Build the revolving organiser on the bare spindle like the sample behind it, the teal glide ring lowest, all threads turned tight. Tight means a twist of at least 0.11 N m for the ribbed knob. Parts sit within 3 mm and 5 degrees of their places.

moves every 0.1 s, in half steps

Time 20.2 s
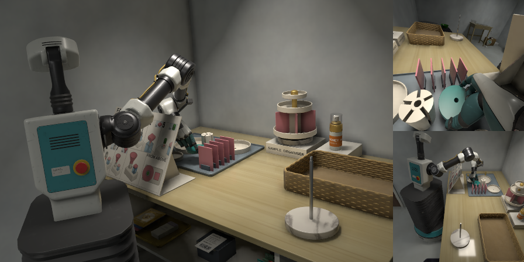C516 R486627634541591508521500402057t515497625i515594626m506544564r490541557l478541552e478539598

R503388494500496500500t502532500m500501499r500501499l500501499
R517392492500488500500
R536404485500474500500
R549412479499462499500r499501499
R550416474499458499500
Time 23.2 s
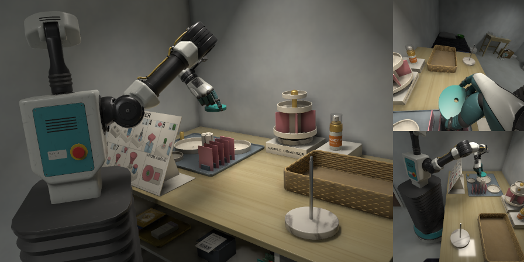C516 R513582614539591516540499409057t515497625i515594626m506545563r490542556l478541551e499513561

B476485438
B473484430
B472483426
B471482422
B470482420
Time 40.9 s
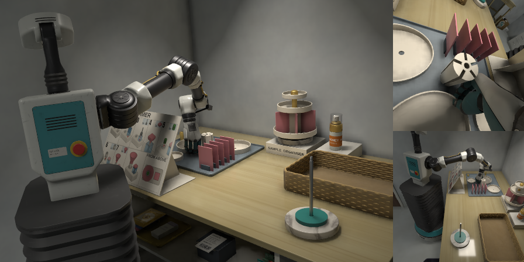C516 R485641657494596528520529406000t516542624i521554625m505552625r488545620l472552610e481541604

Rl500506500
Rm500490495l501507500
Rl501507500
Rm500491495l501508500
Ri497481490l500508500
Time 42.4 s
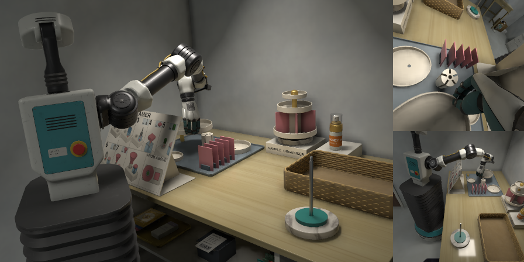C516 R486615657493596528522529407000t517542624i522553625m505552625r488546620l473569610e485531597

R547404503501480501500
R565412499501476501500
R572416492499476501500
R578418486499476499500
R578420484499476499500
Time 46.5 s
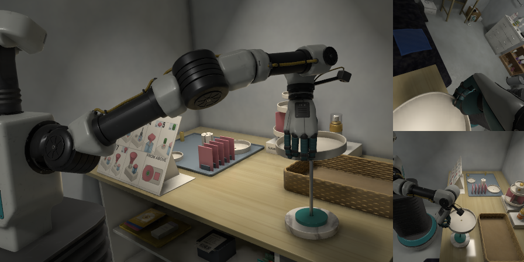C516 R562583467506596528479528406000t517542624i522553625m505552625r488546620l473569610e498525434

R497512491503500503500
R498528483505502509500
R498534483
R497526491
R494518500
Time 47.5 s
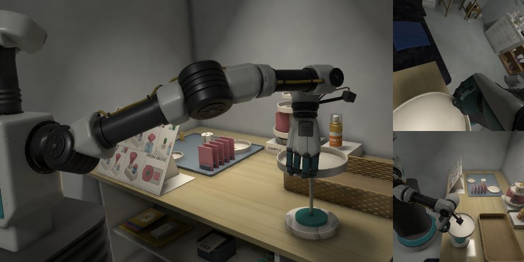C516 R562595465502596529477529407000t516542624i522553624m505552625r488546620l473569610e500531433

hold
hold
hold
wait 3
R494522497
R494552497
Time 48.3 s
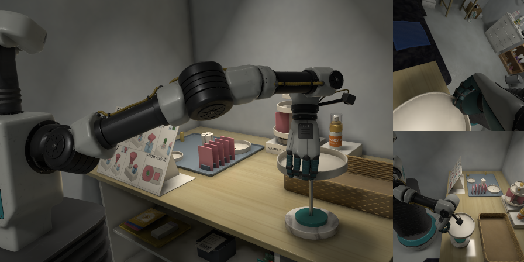C516 R562596465502596529477529407000t516542624i522553624m505552625r488546620l473569610e500531433

R496572498
R497574497
R497572497l500501500
R497572497
R496570498
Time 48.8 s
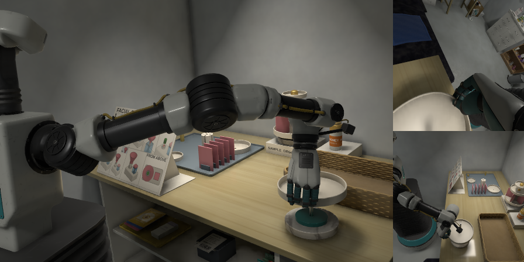C516 R562616465502596529477529407000t516542624i523553624m505552625r488546620l473569610e503538434

R496570498
R496568498
R497562497
R497546497
R496530498
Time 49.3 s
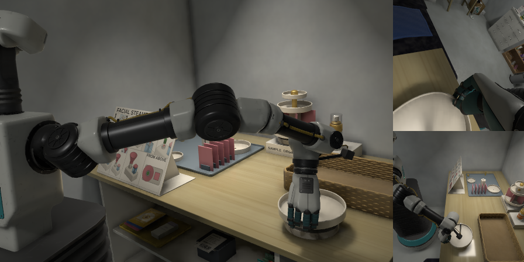C516 R563632465502596529477529407000t516542624i523553624m505552625r488547620l473569610e505543438

R496512498
R496502498
hold
hold
R497494497496500504500
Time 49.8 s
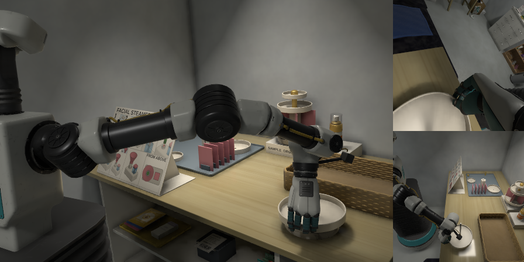C516 R563633465502596529477529407000t516542624i523553624m505552625r488546620l473569610e505544439

R499494499493500507500
R497494500493498507500
hold
R496496498500500500500
hold
hold
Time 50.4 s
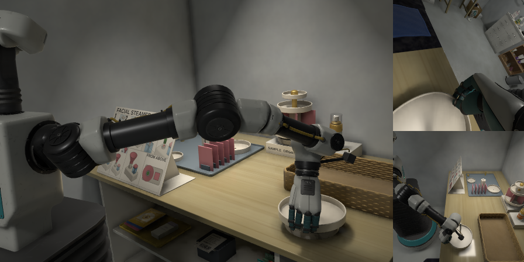C516 R563633465499597526476525406000t516542624i523553624m505552625r488547620l473569610e505545443

Rt501526488i497486494m500493497
Rt500509497i499495498m500498499r500499500
R496494498t500499500i501501500m500501500r500501500l500501500
Rt501497500i502503500m500503500r500504500l500504500
Rt500496500i501505500m500505500r500503499l500506500
Rt499488499i501512500m500511500r500513501l500508500
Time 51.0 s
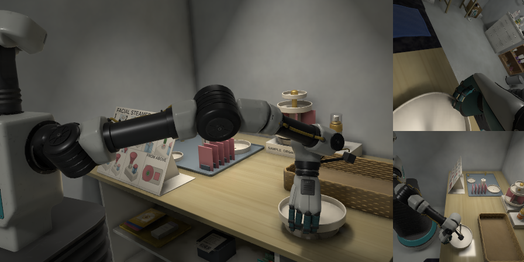C516 R563633465499597526476525406004t516538624i523557625m505556625r488550620l472574610e505545443

Ri499509500m499509500r500510500l500503500
Rt499493500i498505501r500509501l500498500
Rr500507501l500493500
Rm500501500r500506501l500491500
hold
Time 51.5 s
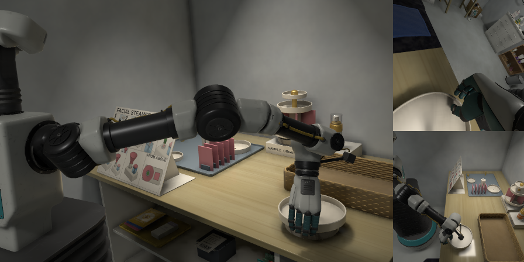C516 R563633465499597526476525406021t515529624i521564626m504564625r488564622l472569610e505545443

hold
R496488498
R496462498
R496432498
R496412498
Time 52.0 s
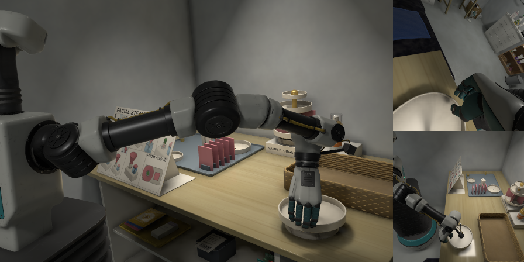C516 R563625465499597526476525406021t515529624i521564626m504564625r488565622l472567610e505543441

R496412498
R496438498
hold
hold
hold
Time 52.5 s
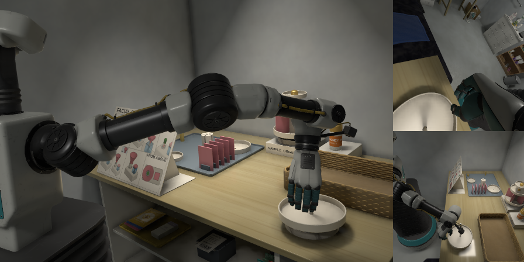C516 R563616465499597526476525406021t515529624i521564626m504564625r488565622l472567610e503538439

hold
Rt500499500i500502500
Rt499491502i501512502m500507502r500495497l500499499
Rt499476502i502527502m500521503r501482485l503487494
Rt500467500i502532500m501532502r502474465l507473477
Rt501468497i502528497m502533499r502480455l507475463
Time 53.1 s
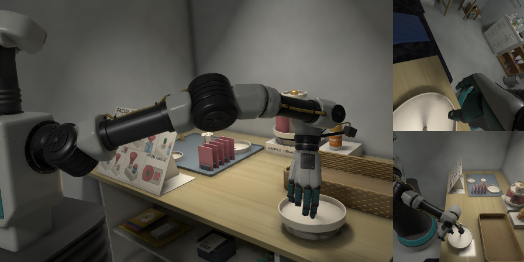C516 R563616465499597526476525406064t514508627i523589628m504583628r489546605l476552602e503538439

Ri501517496m502523497r501494465l503486459
Rr500502482l500498476
Ri500502499r500501494l500500490
hold
R487490498494498497500t500516501i500489500m500488500r500500496l500500496
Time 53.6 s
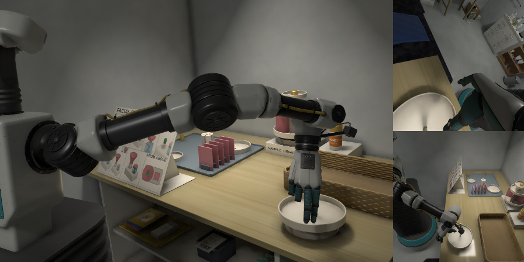C516 R563616465499597526476525406096t515488623i524602625m506606625r490540569l479538563e503538439

R476478498483496494500l500501497
R463464502476496487500t500514500i500491499m500488500
R456454512474498481500t500504500
R463458513479500481500t500502500i500496500m500495500
R477474508m500496500
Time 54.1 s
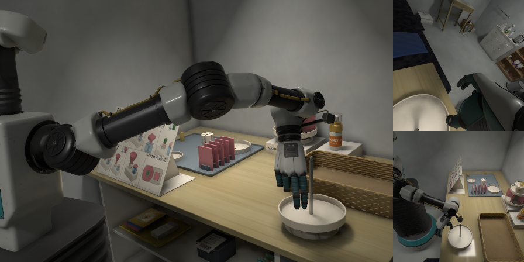C516 R557610466508599511480512403073t515504624i524592625m506592625r490540566l479539560e501531437

hold
R499498499500500500500m500498500
hold
hold
B503500506
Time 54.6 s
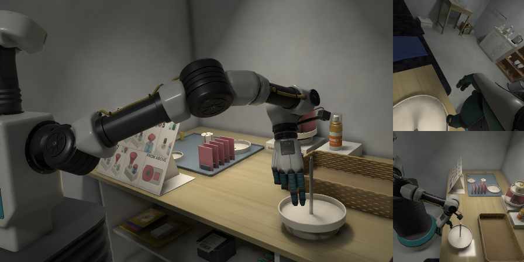C516 R556608466511599508480510402068t515505624i524588625m506588625r490540566l479539560e501530438

B507500516
B512500528
B517501539
B522502550
B526502559
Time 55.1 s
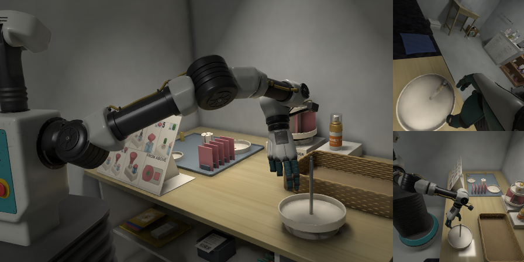C516 R556608492510599510491510401068t515505624i524588625m506588625r490540566l479539560e505530458

B529502567
B531502572
B533503577
B534503579
B535503581
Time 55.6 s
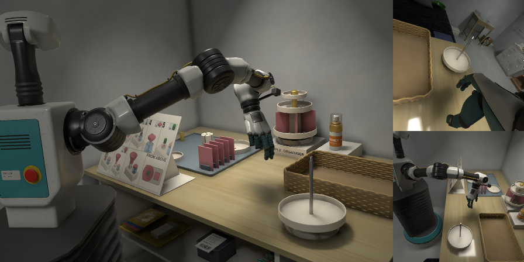C516 R546608554507599511518510402068t515505624i524588625m506588625r490540566l479539560e505530507

B534503580
B533503577
B530503571
B528503566
B525502558
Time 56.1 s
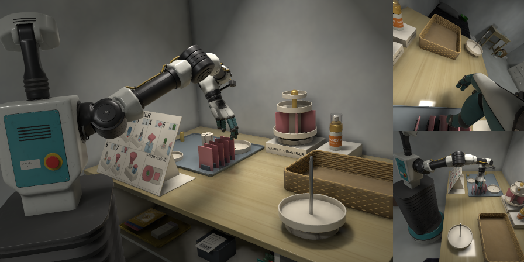C516 R518608612503599513544510411068t515505624i524588625m506588625r490540566l479539560e492530555

B521501548
B516501538
B511500527
B507500516
hold
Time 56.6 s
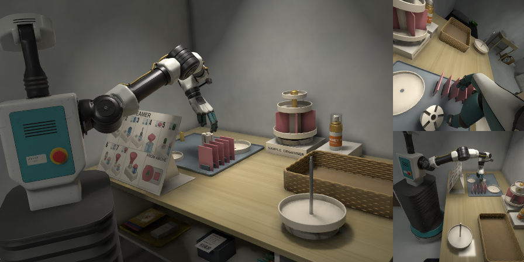C516 R501608636502599513555510417068t515505624i524588625m506588625r490540566l479539560e482530576

hold
hold
hold
hold
R495504515505498487500
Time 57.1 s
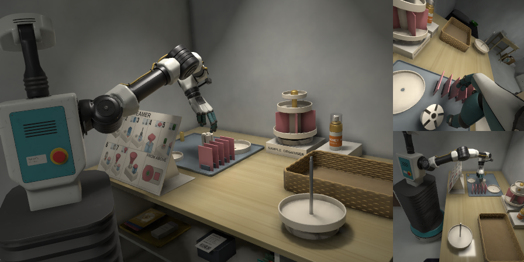C516 R501608636502599513555510417068t515505624i524588625m506588625r490540566l479539560e482530576

R494508531509496475500
R490512542512494466500
R489512541512494466500
R488514539512492466500
R488514534512492469500
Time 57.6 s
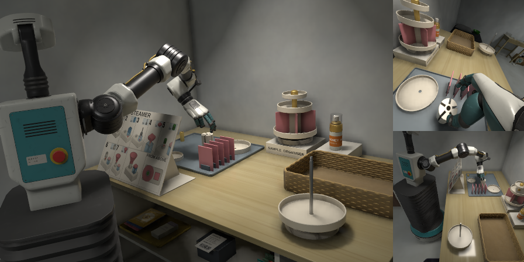C516 R500612645525594522560503420068t515505624i524588625m506588625r490540566l479539560e471528586

R491510522509494478500
R496502507504498490500
hold
hold
hold
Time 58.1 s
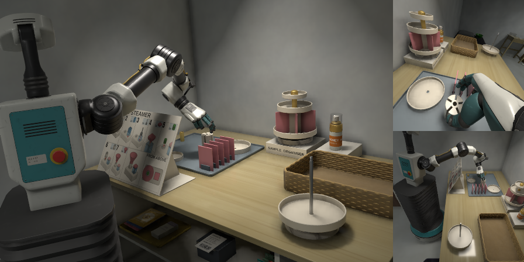C516 R499613649533591526562500422068t515505624i524588625m506588625r490540566l479539560e467529589

hold
R497524497
R499550496
R499556496
R500536497
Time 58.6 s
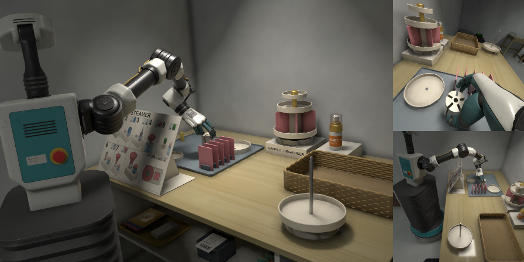C516 R499621649533591526562500422068t515505624i524588625m506588625r490540566l479539560e466533592

R500516497
R499502496
hold
hold
hold
Rt500512500i500488500m500488500
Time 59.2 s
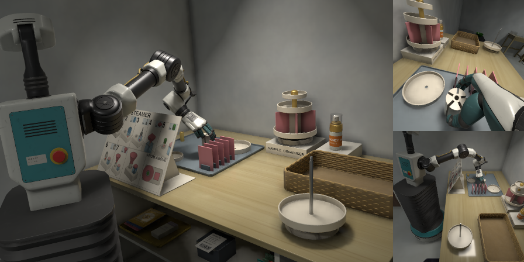C516 R499623648533591526562500422068t515505624i524588625m506588625r490540566l479539560e465534593

hold
Rt500511500i500488500m500488500
Rt500497500i500499500m500499500
Rt500509499i500496499m500496499r500500499l500500499
Rt501521496i499491498m500492497r500500497l501500497
Rt502530493i499487497m500488496
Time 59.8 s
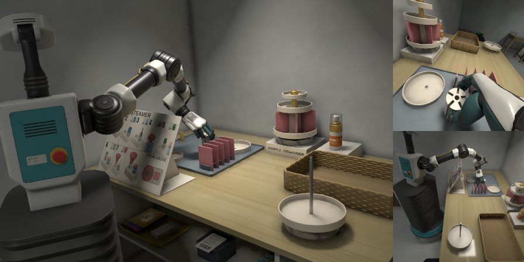C516 R499623648533591526562500422049t515514624i524578625m506578625r490540565l479539559e465534593

Rt502528494i499487498m500488497r500500497
Rt502529493i498484497m499485496r500500497l501500497
hold
Rr500500497
Rt503529493r500501497l500500498
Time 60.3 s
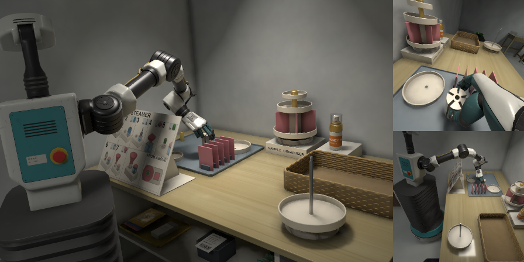C516 R499623648533591526562500422047t515516624i523578625m505577625r490540561l479539555e465534593

hold
Rr500500498l501499503
hold
Rr500500499
Rl502499502
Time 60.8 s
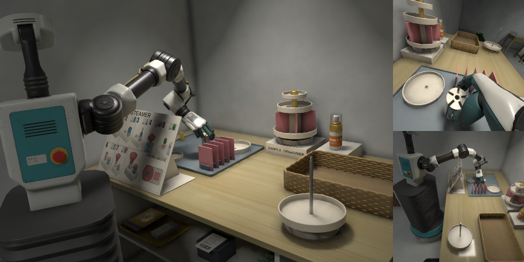C516 R499623648533591526562500422047t515515624i523578625m505577625r490540558l480538557e465534593

Rt502529493l502498502
hold
Rl501498502
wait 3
R499468499
R500438500500498500500
R506410506500492500500
R514402512499482501500
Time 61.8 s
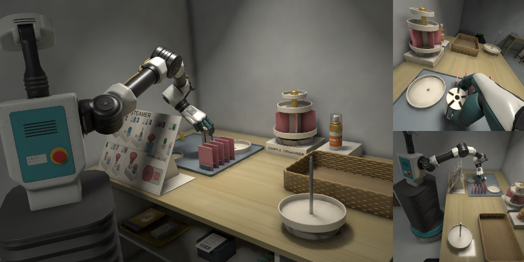C516 R499617649533591526563500422047t515515624i523578625m505577625r490540558l481535559e467529589

R521396522499472501500
R526392528499464501500
R528390529499462501500
R526392525500462500500
R524390522501462499500
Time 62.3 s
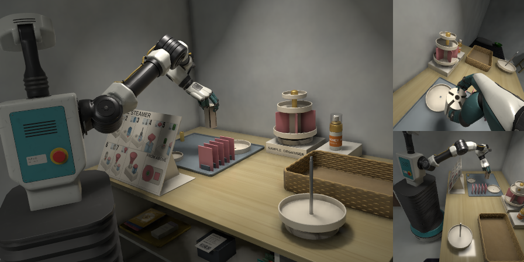C516 R505592656523592532581500441047t515515624i523578625m505577625r490540558l481535559e473520579

R522390518501462499500
R521388516501462499500
R520398512503464497500
R511428506503476497500
hold
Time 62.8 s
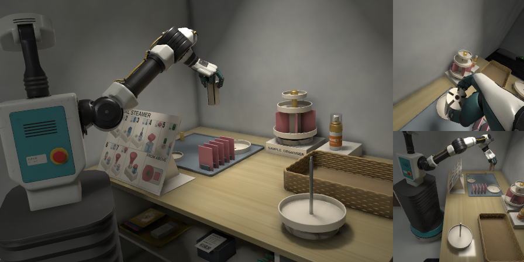C516 R510566660513591540595500470047t515515624i523577625m505577625r490540558l481535559e477515569

R499492499500498500500
hold
R497496497
B499500497
B496501490
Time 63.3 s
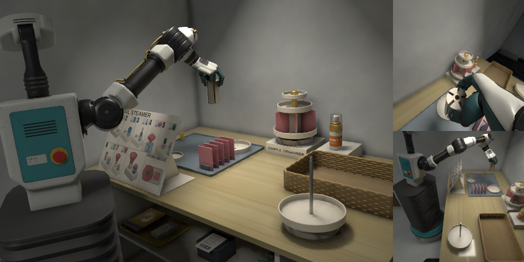C516 R511565660512591540596500471047t515515624i523577625m505577625r490540558l481535559e478514569

B492503478
B488504466
B484505455
B481506446
B478508437
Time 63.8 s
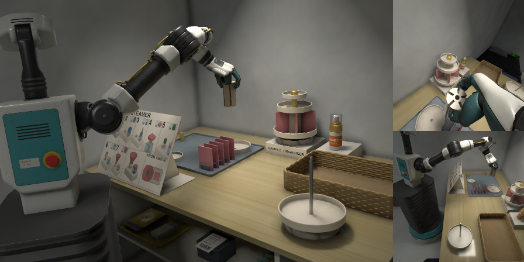C516 R530565635517591538591500458047t515515624i523577625m505577625r490540558l481535559e485514548

B476509429
B475509426
B473509421
B472510419
B473510421
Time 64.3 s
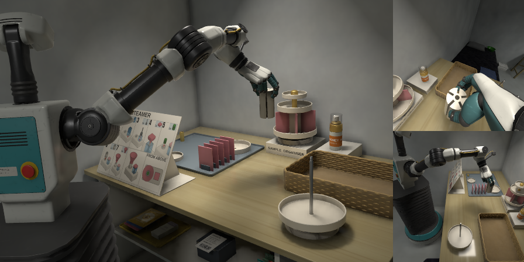C516 R559566575527591531576500435047t515515624i523577625m505577625r490540558l481535559e492514504

B474510423
B475509426
B477508432
B479507440
B482506449
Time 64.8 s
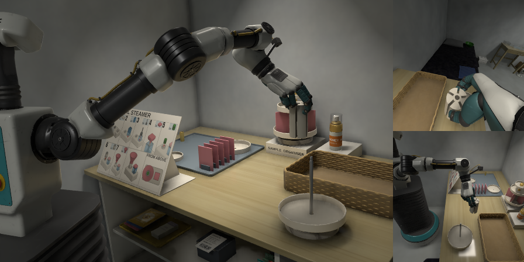C516 R569565513534591524557500418047t515515624i523577625m505577625r490540558l481535559e487514462

B486505459
B490503470
B494502482
B497501492
hold
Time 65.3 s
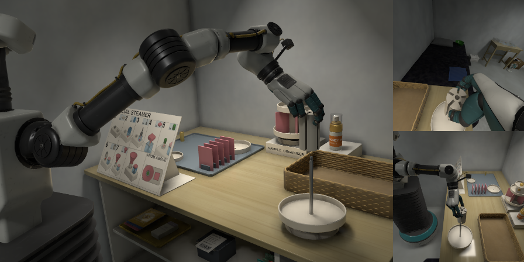C516 R569565489536591520548500412047t515515624i523577625m505577625r490540558l481535559e482515447

hold
hold
hold
hold
R498510486500502500500
